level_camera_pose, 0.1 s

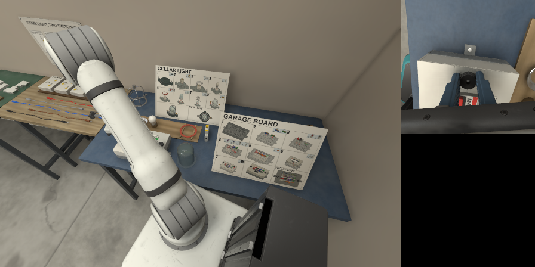R -397 674 518, 0 100 0, 0 0 100, 23. Base. Head -64 51. Camera 760, 0 78 62, 100 0 0
R401669379500600500500500600023 B500500500 E500500

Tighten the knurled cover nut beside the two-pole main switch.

R401669379501600500550500587019
